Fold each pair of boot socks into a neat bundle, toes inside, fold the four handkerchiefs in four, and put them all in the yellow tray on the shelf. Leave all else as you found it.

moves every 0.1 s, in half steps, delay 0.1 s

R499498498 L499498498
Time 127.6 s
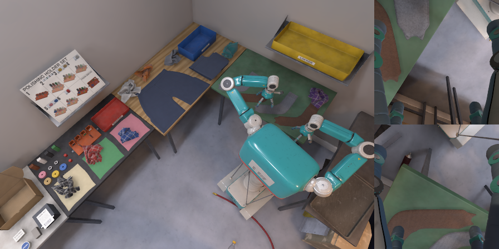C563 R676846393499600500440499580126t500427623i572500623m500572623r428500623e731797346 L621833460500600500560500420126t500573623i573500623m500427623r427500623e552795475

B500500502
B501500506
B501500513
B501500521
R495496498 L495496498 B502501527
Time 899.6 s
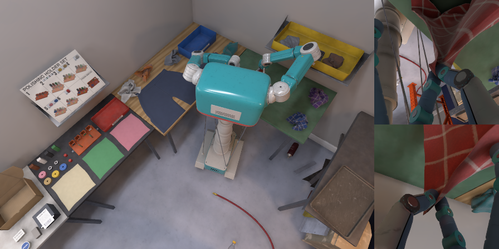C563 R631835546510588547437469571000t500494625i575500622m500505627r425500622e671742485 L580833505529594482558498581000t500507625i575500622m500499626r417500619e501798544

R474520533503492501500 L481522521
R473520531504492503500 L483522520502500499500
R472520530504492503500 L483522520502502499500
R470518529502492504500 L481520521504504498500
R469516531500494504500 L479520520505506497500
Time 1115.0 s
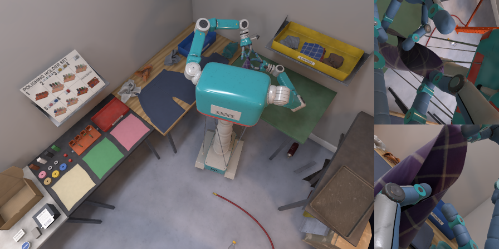C563 R603807534408486537538500593021t500483623i594500611m500517623r408500612e670821444 L593786529523574437572443460000t500498622i583500619m500492628r415500617e510736549

R494496501
hold
hold
hold
hold
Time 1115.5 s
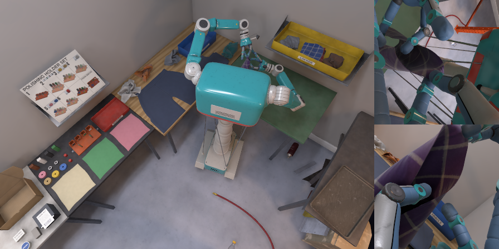C563 R602807535408486537538500593021t500483623i594500611m500517623r408500612e670821445 L593786529523574437572443460000t500498622i583500619m500492628r415500617e510736549

hold
hold
hold
hold
hold
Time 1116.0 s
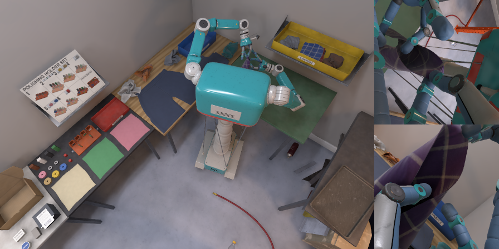C563 R602807535408486537538500593021t500483623i594500611m500517623r408500612e670821445 L593786529523574437572443460000t500498622i583500619m500492628r415500617e510736549

hold
hold
hold
hold
R499496498500502500500
R497496499500506500500
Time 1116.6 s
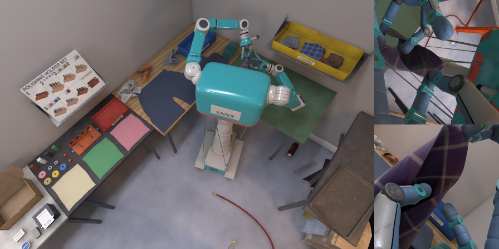C563 R602807534408486537538500593021t500483623i594500611m500517623r408500612e670821445 L593786529523574437572443460000t500498622i583500619m500492628r415500617e510736549

R494496501500512500500
R489496501500518500500e501504484
R487496502501520502500e501504484
R489496501503518501500e499506485
R492496502502514499500e497506490
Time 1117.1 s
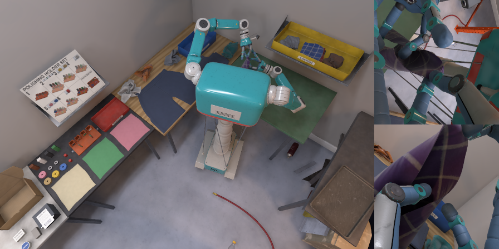C563 R600807535413486546547500588021t500483623i594500611m500517623r408500612e670822442 L593786529523574437572443460000t500498622i583500619m500492628r415500617e510736549

R494496501500510500500
hold
hold
hold
hold
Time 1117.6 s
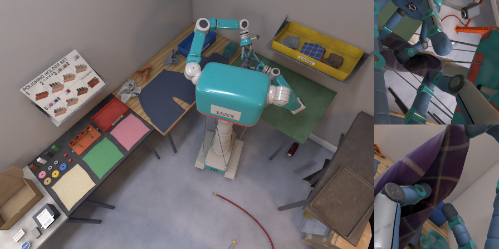C563 R599807536417486554555500584021t500483623i594500611m500517623r408500612e669822440 L593786529523574437572443460000t500498622i583500619m500492628r415500617e510736549

hold
hold
hold
hold
hold
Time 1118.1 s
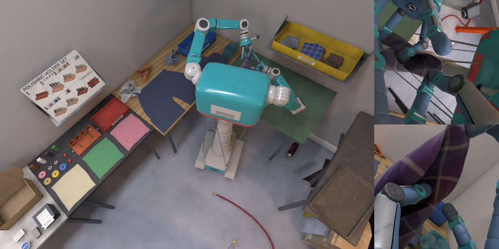C563 R599807536417486554555500584021t500483623i594500611m500517623r408500612e669822440 L593786529523574437572443460000t500498622i583500619m500492628r415500617e510736549

hold
hold
hold
hold
hold
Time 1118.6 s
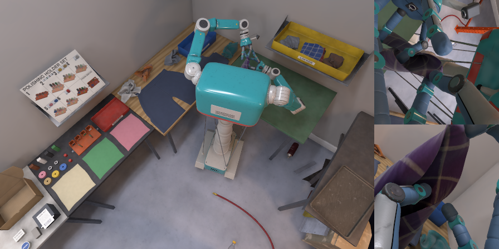C563 R599807536417486554555500584021t500483623i594500611m500517623r408500612e669822440 L593786529523574437572443460000t500498622i583500619m500492628r415500617e510736549

hold
hold
hold
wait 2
Rt500505500i503500497m500495500
hold
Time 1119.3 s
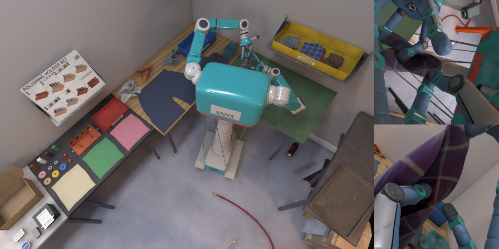C563 R599807536417486554555500584021t500483623i594500611m500517623r408500612e669822440 L593786529523574437572443460000t500498622i583500619m500492628r415500617e510736549

Rt500505500m500495500
Rt500505500m500495500
Rt500505500i503500497m500495500
Rt500505500m500495500
Rt500505500m500494500
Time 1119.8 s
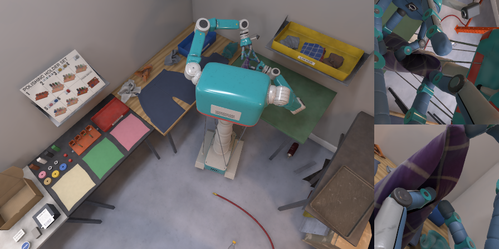C563 R599807536417486554555500584007t500490623i593500611m500511623r408500612e669822440 L593786529523574437572443460000t500498622i583500619m500492628r415500617e510736549

Rt500505500m500494500
Rt500505500m500493501
Rt500506499m500492500
Rm500491499
Rt500506497i502500498m500490497r497500498
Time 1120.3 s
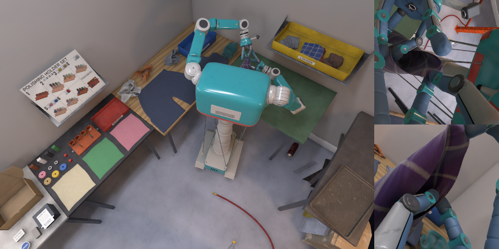C563 R599807536417486554555500584000t500494625i593500611m500507627r408500612e669822440 L593786529523574437572443460000t500498622i583500619m500492628r415500617e510736549

Ri501500499m500489496r498500499
R497496499r499500499
Ri501500499r501500501
R496496500
R496498500500498500500
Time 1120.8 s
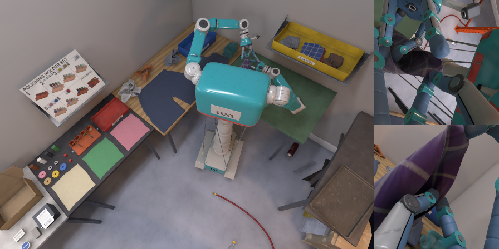C563 R599807536417486554555500584000t500494625i591500613m500506628r407500612e669822440 L593786529523574437572443460000t500498622i583500619m500492628r415500617e510736549

hold
Ri502500498
hold
hold
hold
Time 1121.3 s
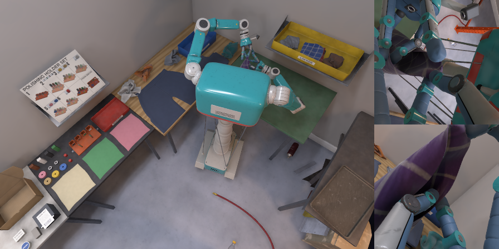C563 R598807537417486554554500584000t500494625i589500614m500506628r407500612e669822441 L593786529523574437572443460000t500498622i583500619m500492628r415500617e510736549

hold
hold
hold
hold
hold
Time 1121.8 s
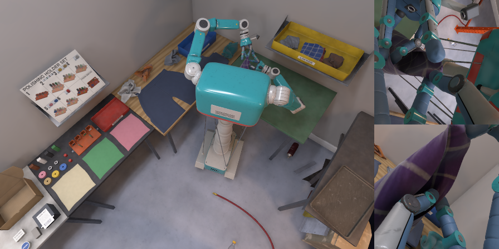C563 R598807537417486554554500584000t500494625i589500615m500506628r407500612e669822441 L593786529523574437572443460000t500498622i583500619m500492628r415500617e510736549

hold
hold
hold
hold
hold
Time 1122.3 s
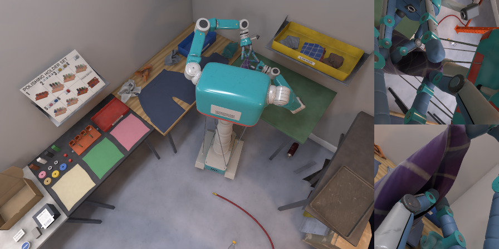C563 R598807537417486554554500584000t500494625i589500615m500506628r407500612e669822441 L593786529523574437572443460000t500498622i583500619m500492628r415500617e510736549

hold
hold
hold
hold
hold
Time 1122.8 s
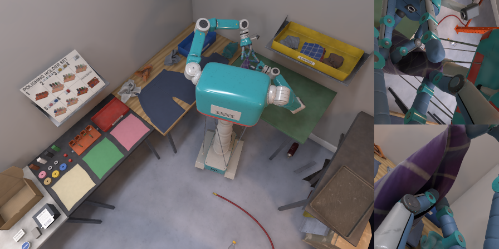C563 R598807537417486554554500584000t500494625i589500615m500506628r407500612e669822441 L593786529523574437572443460000t500498622i583500619m500492628r415500617e510736549

hold
hold
hold
hold
hold
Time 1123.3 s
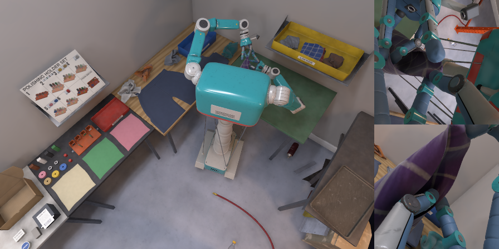C563 R598807537417486554554500584000t500494625i589500615m500506628r407500612e669822441 L593786529523574437572443460000t500498622i583500619m500492628r415500617e510736549

hold
hold
hold
hold
hold
R499498498499500498500
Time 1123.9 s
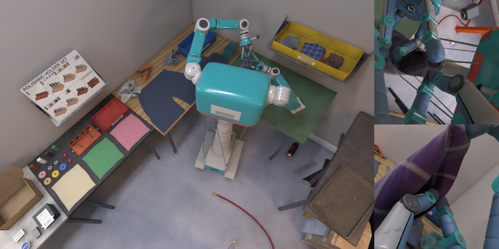C563 R598807537417486554554500584000t500494625i589500615m500506628r407500612e669822441 L593786529523574437572443460000t500498622i583500619m500492628r415500617e510736549

R501498497
R503500496499500498500
R504502496498500496500
R504502496497500495500
R504502496497500495500
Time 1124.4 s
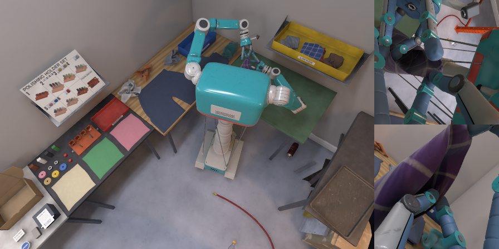C563 R599807536416489554554500584000t500494625i589500615m500506628r407500612e670821441 L593786529523574437572443460000t500498622i583500619m500492628r415500617e510736549

R506504495496498496500
R505504493496498496500
R505504493496500493500
R506506495496500493500
R505506493496498493500
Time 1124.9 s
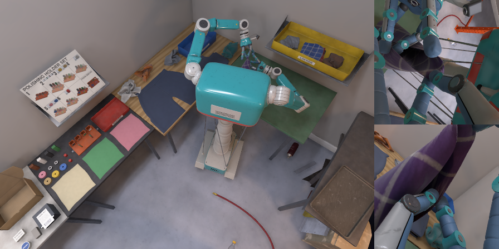C563 R601809535416495554554500584000t500494625i589500615m500506628r407500612e674818440 L593787529523574437572443460000t500498622i583500619m500492628r415500617e510736549

R507508492497498495500
R507508492497500495500
R508510494495500494500
R499496498500500500500 L499496498
R495494503501500502500
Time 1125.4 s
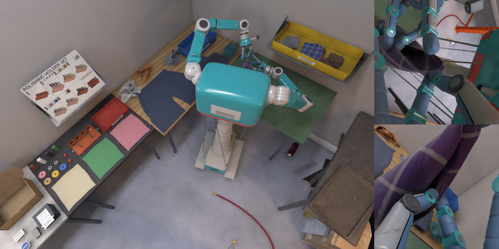C563 R602810534415500553553500585000t500494625i589500615m500506628r407500612e677815440 L593787529523574437572443460000t500498622i583500619m500492628r415500617e511736549

hold
hold
L499498498
hold
hold
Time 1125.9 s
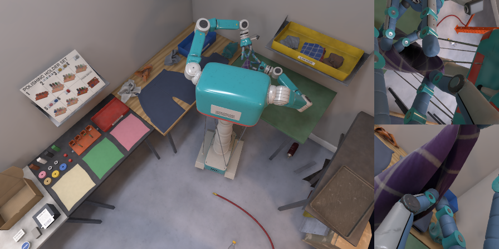C563 R602810534415499553553500585000t500494625i589500615m500506628r407500612e677815440 L593787529523574437572443460000t500498622i583500619m500492628r415500617e511736549

hold
hold
hold
hold
hold
